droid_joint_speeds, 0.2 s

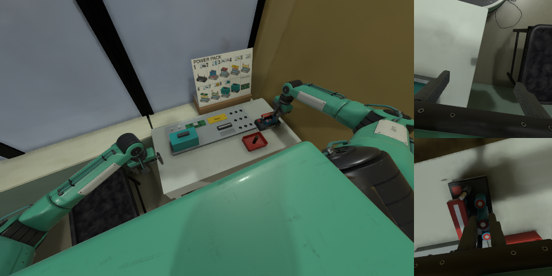R joints 21 72 -34 76 76 -74 -88, 489 -672 841, 0 0 -100, -100 10 0, 20. L joints 43 34 -68 110 52 -96 67, 473 122 845, 0 0 -100, 0 100 0, 110. Torso joints 716. Base. Camera 119 -31 1494, 50 -23 -83, -41 -91 0

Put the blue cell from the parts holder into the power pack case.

[-0.02, -0.12, -0.04, -0.14, -0.07, 0.10, -0.06, 1.00, 0.00, 0.00, 0.00, 0.00, 0.00, 0.00, 0.00, 0.00, 0.000, 0.000, 0.000, 0.00]
